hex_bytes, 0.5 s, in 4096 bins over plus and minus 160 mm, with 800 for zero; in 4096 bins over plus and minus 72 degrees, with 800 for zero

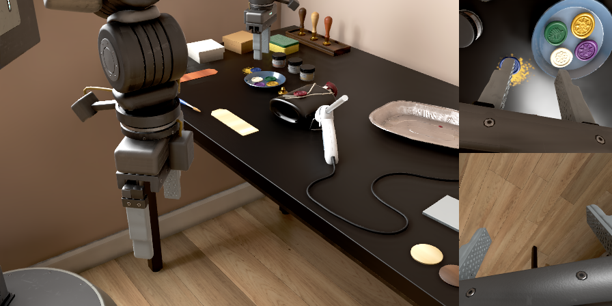R -93 412 568, 0 100 0, 19 0 98, 110. L 79 542 1502, 1 100 -1, -40 0 -92, 48. Camera 614, -1 50 87, 100 2 0

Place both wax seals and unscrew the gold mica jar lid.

7FF8018008008008000006CB6E1A5B7FD7F788C913
